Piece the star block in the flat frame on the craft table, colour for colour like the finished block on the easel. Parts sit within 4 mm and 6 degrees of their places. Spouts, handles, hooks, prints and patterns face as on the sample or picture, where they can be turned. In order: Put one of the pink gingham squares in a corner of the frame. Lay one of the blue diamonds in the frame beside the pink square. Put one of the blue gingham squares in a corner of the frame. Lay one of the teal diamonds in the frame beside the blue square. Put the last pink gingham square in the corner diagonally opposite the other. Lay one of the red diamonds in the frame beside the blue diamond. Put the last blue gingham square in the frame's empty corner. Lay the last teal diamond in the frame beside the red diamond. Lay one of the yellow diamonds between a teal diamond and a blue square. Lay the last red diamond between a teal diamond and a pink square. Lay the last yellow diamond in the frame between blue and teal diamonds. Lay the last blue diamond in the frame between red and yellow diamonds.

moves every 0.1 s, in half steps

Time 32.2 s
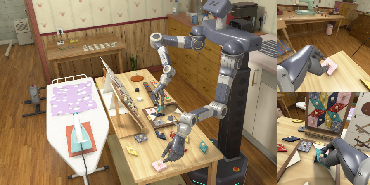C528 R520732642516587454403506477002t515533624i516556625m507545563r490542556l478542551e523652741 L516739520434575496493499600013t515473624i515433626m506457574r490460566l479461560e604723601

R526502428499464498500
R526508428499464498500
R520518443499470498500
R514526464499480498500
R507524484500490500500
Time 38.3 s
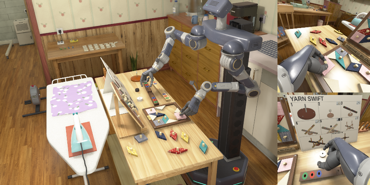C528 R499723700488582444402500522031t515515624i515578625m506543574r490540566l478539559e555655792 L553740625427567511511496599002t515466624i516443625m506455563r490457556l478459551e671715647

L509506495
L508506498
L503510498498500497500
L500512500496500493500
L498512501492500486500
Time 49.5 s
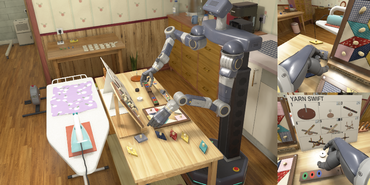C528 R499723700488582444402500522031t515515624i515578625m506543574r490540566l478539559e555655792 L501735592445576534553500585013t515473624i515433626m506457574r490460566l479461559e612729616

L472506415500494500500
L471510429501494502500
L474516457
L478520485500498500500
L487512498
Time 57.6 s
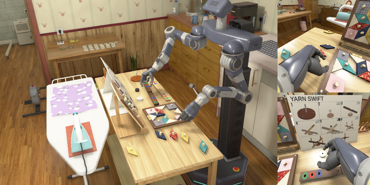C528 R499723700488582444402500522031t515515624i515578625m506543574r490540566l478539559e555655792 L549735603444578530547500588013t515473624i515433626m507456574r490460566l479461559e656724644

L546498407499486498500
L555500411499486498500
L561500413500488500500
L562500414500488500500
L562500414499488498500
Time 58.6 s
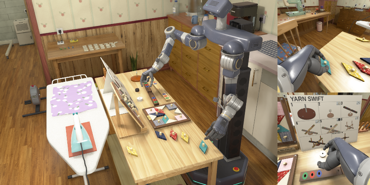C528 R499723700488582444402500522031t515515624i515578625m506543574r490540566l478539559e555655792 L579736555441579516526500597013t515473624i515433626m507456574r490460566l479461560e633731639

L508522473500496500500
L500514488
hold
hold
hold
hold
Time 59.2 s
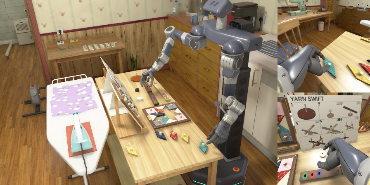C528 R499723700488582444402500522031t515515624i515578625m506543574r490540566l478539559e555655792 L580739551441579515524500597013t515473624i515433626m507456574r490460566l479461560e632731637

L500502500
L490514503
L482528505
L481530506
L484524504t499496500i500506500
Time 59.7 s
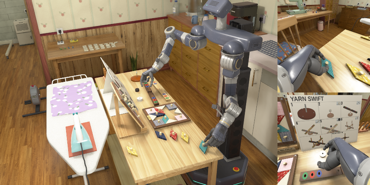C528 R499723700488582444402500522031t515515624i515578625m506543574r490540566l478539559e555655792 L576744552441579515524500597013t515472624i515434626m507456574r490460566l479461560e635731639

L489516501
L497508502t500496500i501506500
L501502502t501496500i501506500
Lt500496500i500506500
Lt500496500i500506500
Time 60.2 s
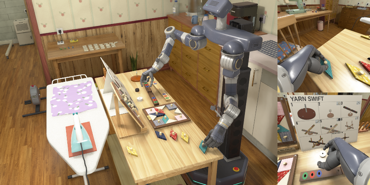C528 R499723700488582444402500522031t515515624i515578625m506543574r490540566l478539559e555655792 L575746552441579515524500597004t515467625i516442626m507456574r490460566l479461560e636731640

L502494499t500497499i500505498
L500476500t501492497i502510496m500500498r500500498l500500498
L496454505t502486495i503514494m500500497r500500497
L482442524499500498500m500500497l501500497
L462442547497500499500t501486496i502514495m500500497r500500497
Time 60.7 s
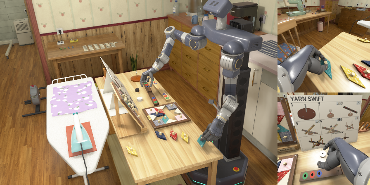C528 R499723700488582444402500522031t515515624i515578625m506543574r490540566l478539559e555655792 L571736556441580514524501597002t515467624i517444625m507456571r490460563l479461557e634731638

L450462565m500500497r500500497l501499498
L439484576497500502500m500500497l500500498
L437496579m500500497r500500497l500500498
L437498579498502501500
L436498578497502499500m500500497r500499497l500499498
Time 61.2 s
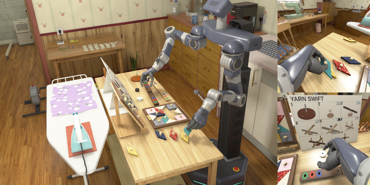C528 R499723700488582444402500522031t515515624i515578625m506543574r490540566l478539559e555655792 L554732577441580512525504597002t514467624i516444626m507456567r490460559l479460554e646729641

L436500578496500500500
L440500580497500502500m500500497r500499498l500499498
L444500584
L453498587498500501500
L462500591496500500500m500499499r500499499l500499499
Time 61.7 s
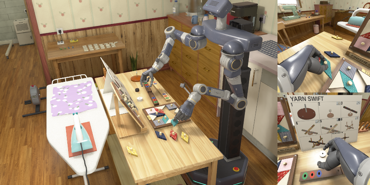C528 R499723700488582444402500522031t515515624i515578625m506543574r490540566l478539559e555655792 L538732601441580510525507597002t514467624i516444626m507456563r490459557l478459552e646729634

L472500596
L480500599498502501500
L485498598498502501500r499498499
L487500599497500499500
L487500599497500499500
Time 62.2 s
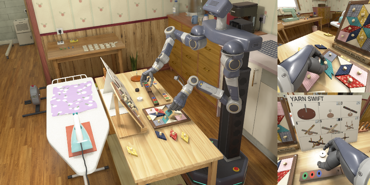C528 R499723700488582444402500522031t515515624i515578625m506543574r490540566l478539559e555655792 L533732629440580507525510596003t514467624i516444626m507455563r490457556l478458551e638731628

L486500597497502499500
L486506593498502501500
L488514580498500501500
L494524554
L499526526500502500500
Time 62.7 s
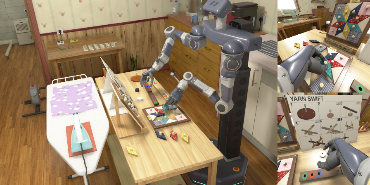C528 R498723700488582444403500522031t515515624i515578625m506543574r490540566l478539559e555655792 L530736650440580506525512596003t514467624i516444626m507455563r489457556l478458551e622732627

L500516509
hold
hold
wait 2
L503500498500498500500
L503500498503490501500
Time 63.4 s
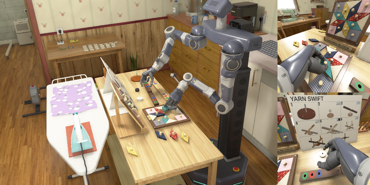C528 R499723700488582444402500522031t515515624i515578625m506543574r490540566l478539559e555655792 L530738651440580506526512596003t514467624i516444626m507455563r489457556l478458551e622732627

L503500498504486502500
L503506498503492501500
L503510501
L504510502
L503508505
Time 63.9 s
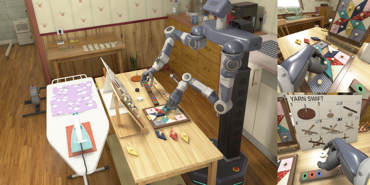C528 R499723700488582444402500522031t515515624i515578625m506543574r490540566l478539559e555655792 L530740651440580503519510598003t514467624i516444626m507455563r489457556l478458551e621732627

L503506510
L501504511
L502508503503498501500
L503512498507498501500
L503514494515500498500
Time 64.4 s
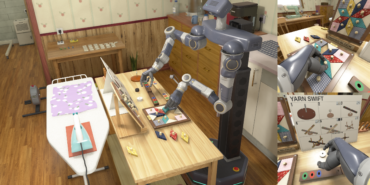C528 R499723700488582444402500522031t515515624i515578625m506543574r490540566l478539559e555655792 L530742653439579505518508598002t514467624i516444626m507455563r489457556l478458551e621732627

L502512492520500498500
L502506495513500499500
L501500497
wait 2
Lt502490497i502510496
Lt500497499i500503499
L502502499t500501500i500499500
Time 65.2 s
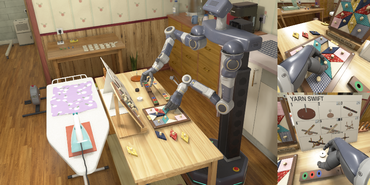C528 R499723700488582444402500522031t515515624i515578625m506543574r490540566l478539559e555655792 L530744652440579513519499598003t515467624i516443626m507455563r489457556l478458551e623732627

Lt500502500i500498500
L503494498t500503500i500497500
L502472495t500505500i499495500m500500501
L493454483t500506500i499492500m500499504r500501502l500500503
L479456450501496502500t500502500m500502507r500502506l501502505
L465470419501492502500m500501504r500502504l501503506
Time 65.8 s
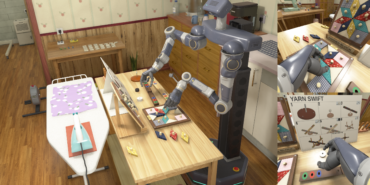C528 R499723700488582444402500522031t515515624i515578625m506543574r490540566l478539559e555655792 L528737647440579512517498598014t514474624i515435626m507455567r490458558l478459553e621732627

L459484404499490503500i500499500m499502505r500502506l501501503
L458494402499490503500m499501504r500501505l500500502
L458498402499490503500l500500502
L458498402499490503500m500500502
L459498399499490503500m500499502r500500501
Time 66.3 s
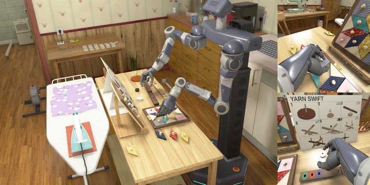C528 R499723700488582444402500522031t515515624i515578625m506543574r490540566l478539559e555655792 L515735620438578506508499600012t514473624i515433626m506457572r490460565l478460558e617731626

L459500399499490503500l501500501
L458500402499490503500
L458498402499492503500
L458498402499492503500
L458498402499490503500
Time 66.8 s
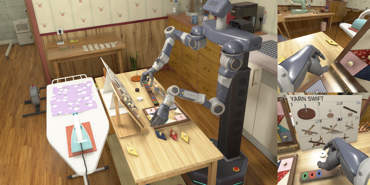C528 R499723700488582444403500522031t515515624i515578625m506543574r490540566l478539559e555655792 L503735594436577501501499600013t514473624i515433626m506457574r490460566l479460559e607729622

L458498402499490503500
L458500402499490503500
L458500402499490503500
L457500405499490503500
L454504411499490503500
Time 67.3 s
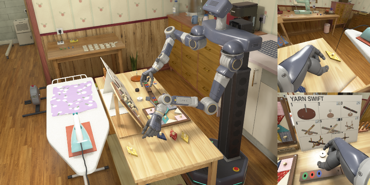C528 R499723700488582444403500522031t515515624i515578625m506543574r490540566l478539559e555655792 L489735564435576494491500600013t514473624i515433626m506457574r490460566l479460559e593722614

L457510423499492503500
L463518447499494503500
L471522473
L484512493498498501500
hold
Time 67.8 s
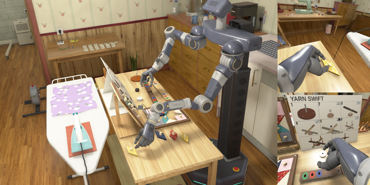C528 R499723700488582444402500522031t515515624i515578625m506543574r490540566l478539559e555655793 L480739551434575491486500599013t514473624i515433626m506457574r490460566l479460559e584714609

L502500503
hold
hold
hold
L495506498
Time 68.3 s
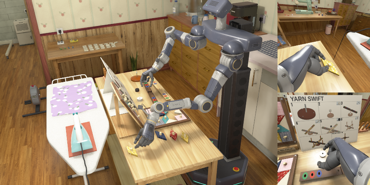C528 R499723700488582444402500522031t515515624i515578625m506543574r490540566l478539559e555655793 L480740552434575490486500599013t514473624i515433626m506457574r490460566l479460559e584715609

L485520497
L480526497500502500500
L480524497i500502499
L485516497t500496500i500506500
L492508498i500505500
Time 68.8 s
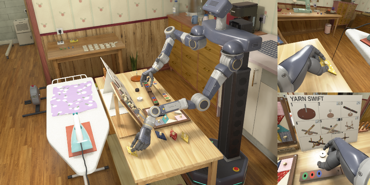C528 R499723700488582444402500522031t515515624i515578625m506543574r490540566l478539559e555655793 L474746551434575491487500599009t515471624i515437626m506457574r490460566l479460559e579711608

Lt500496500i500505500
Lt500496500i500506500
Lt500496500
Li501506500
L502486499t501497499i501505498
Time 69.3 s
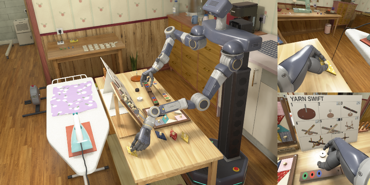C528 R499723700488582444402500522031t515515624i515578625m506543574r490540566l478539559e555655793 L474746551434575491487500599003t515467625i516442626m506456574r490460566l479460559e579710608

L502464499500502500500t501492497i502509496m500500498r500500498l500500499
L515446510498512501500t501487495i502514494m500500497r500500497l500500497
L537438525498524501500t501486496m500500497
L558450541498532501500i502513495m500500497r500500497l501499498
L569472553496536500500m500500497r500500497l501499498
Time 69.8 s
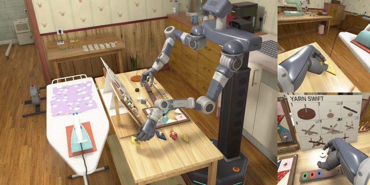C528 R499723700488582444402500522031t515515624i515578625m506543574r490540566l478539559e555655793 L483733558433574502506502600002t514467624i516444625m506456570r490460562l479460556e588718610

L575492559496536500500m500500497l501499498
L576498561498536501500t502487496m500500497r500500497l500500498
L576500561498536501500
L577500562497536499500m500500497r500499497l500500498
L575502563497536499500
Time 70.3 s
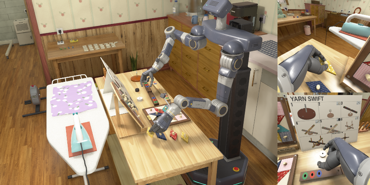C528 R499723700488582444402500522031t515515624i515578625m506543574r490540566l478539559e555655792 L504732576437575522538505592002t515467624i516444625m506456566r490459558l478459553e610729617

L571502565498538501500m500500497r500499498l500499498
L567500570498538501500
L560500577498536501500
L549500583498536501500m500499498r500499499
L541500585497536499500
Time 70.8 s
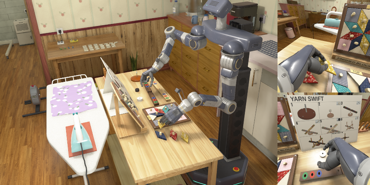C528 R499723700488582444402500522031t515515624i515578625m506543574r490540566l478539559e555655792 L521732597448575540567508574002t515467624i516444625m506455563r490458556l478458551e626732628

L536500588497536499500
L533502591498536501500r500498499
L531500591498536501500
L532500590497536499500
L532500590497536499500
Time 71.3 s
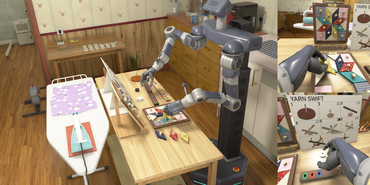C528 R499723700488582444402500522031t515515624i515578625m506543574r490540566l478539559e555655792 L530732623464577553588510547003t515467624i516444625m506455562r490457556l478458551e636731634

L531500591498536501500
L529504587498534501500
L528510581497532499500
L522518563499526498500
L514526536500516500500
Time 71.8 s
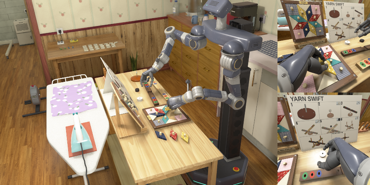C528 R499723700488582444402500522031t515515624i515578625m506543574r490540566l478539559e555655792 L538735644480578559598510520003t515467624i516444625m506455562r490457556l478458551e642730637

L509524516501508502500
L505510504
hold
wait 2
L501500497
L501506497499502498500
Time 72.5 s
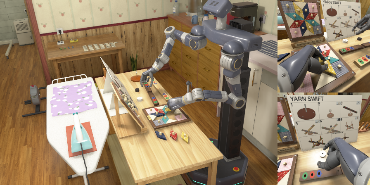C528 R499723700488582444402500522031t515515624i515578625m506543574r490540566l478539559e555655792 L538738645481578560598511517003t515467624i516444625m506455562r490457556l478458551e644730638

L502510496
L504510500
L508508502
L510506506
L510506506
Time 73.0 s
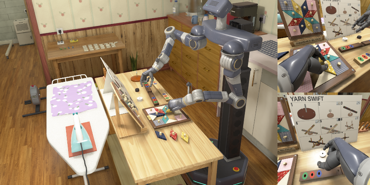C528 R499723700488582444402500522031t515515624i515578625m506543574r490540566l478539559e555655792 L540741646482578559598510517003t515467624i516444625m506455562r490457556l478458551e645729638

L506510503501500497500
L502512499504500495500
L498514497510500490500
L497512495513500483500
L498506497
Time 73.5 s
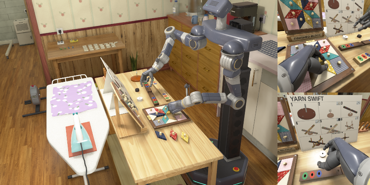C528 R499723700488582444402500522031t515515624i515578625m506543574r490540566l478539559e555655792 L539744646489575565599500517003t515467624i516444625m506455562r490457556l478458551e642730637

hold
L503500498500500500500
hold
L502500499
hold
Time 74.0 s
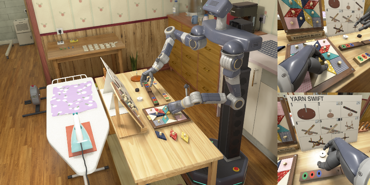C528 R499723700488582444402500522031t515515624i515578625m506543574r490540566l478539559e555655792 L539744646489575565599499517003t515467624i516444625m506455562r490457556l478458551e642730637

Lt501491497i502509497
Lt500497499i500503499
Lt500501500i500499500
Lt500502500i500498500
L502494499t500503500i500497500
L502476496t500504500i499495500m500500501
L501458486500496500500t500504500i499493500m500500502r500501502l500500503
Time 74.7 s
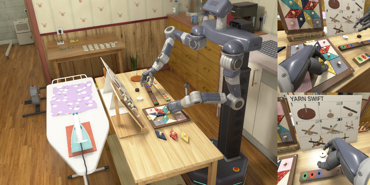C528 R499723700488582444402500522031t515515624i515578625m506543574r490540566l478539559e555655792 L539743646489575565599499517007t515470624i516440625m506455562r490457556l478458551e641730636

L497458454500482500500m500502507r500502506l500501504
L493466423499470498500t500501500m500501504r500502504l501503504
L493482407499466498500m500501507r500502506l501502504
L492492401497466499500m500500505r500501505l500500503
L496498399497464499500m500500505r500501505l500500503
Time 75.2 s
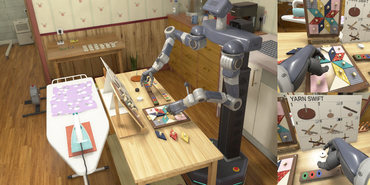C528 R499723700488582444402500522031t515515624i515578625m506543574r490540566l478539559e555655792 L536735625474576559591499542013t515473624i515434625m506457571r490460563l478461557e637731635

L501500401497464499500r500500502
L507500402497466499500m500500502r500500501
L514498403497466499500
L524500404497464499500
L527500406497464499500
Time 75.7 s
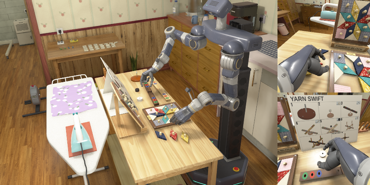C528 R499723700488582444402500522031t515515624i515578625m506543574r490540566l478539559e555655792 L538735597456578546572499570013t515473624i515434625m507457574r490460566l478461559e634731635

L529504413497468499500
L521508424497472499500
L508518449499480498500
L498522476499488498500
L498514492
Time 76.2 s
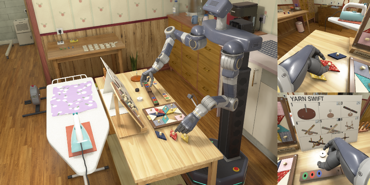C528 R499723700488582444402500522031t515515624i515578625m506543574r490540566l478539559e555655792 L541738579448579534554500584013t515473624i515434625m507457574r490460566l478461559e632732634

L500504500
hold
hold
hold
L500504500
L492514507
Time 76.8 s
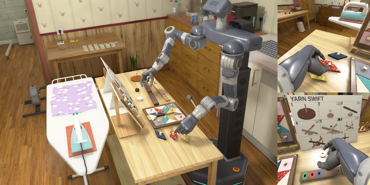C528 R499723700488582444402500522031t515515624i515578625m506543574r490540566l478539559e555655792 L540739579448579533554500584013t515473624i515434625m507457574r490460566l478461559e632732635

L484526512501500502500
L482528513
L485524511t500495500i500505500
L492516507
L497508502i500505500
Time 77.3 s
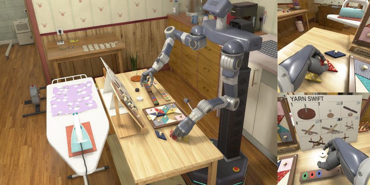C528 R499723700488582444402500522031t515515624i515578625m506543574r490540566l478539559e555655792 L536746582448578533554500584007t515469624i515438625m507457574r490460566l478461559e634731635

Lt500496500i501505500
Lt500496500i501505500
Lt500496500i501505500
L503492501t500498499i500503499
L503472501500498500500t501493498i501508497m500500498r500500498l501500499
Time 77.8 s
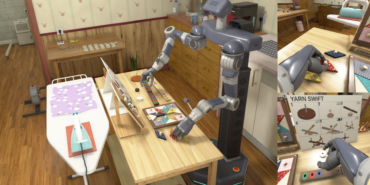C528 R499723700488582444402500522031t515515624i515578625m506543574r490540566l478539559e555655792 L536745582448578533553500585003t515467624i516442626m507457574r490460566l478461559e634731635

L502452508500494500500t501487496i502513495m500500497r500500497l501500497
L502442536503484501500t501486496i502513495m500500497
L503444567506474503500t501486495i502514495m500500497r500500497l501500497
L506464591506468503500m500500497r500500497
L505486603506468503500m500500497l500500498
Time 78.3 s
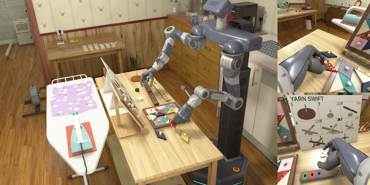C528 R499723700488582444402500522031t515515624i515578625m506543574r490540566l478539559e555655792 L536733599440577524535497594001t515466624i516443625m507456569r491460561l479461555e640730637

L505496605507468505500m500500497r499500497l500500498
L504502604509468504500
L505508598508470502500m500500497r500499497l500499498
L504514585506472503500
L502524556504480502500m500500497
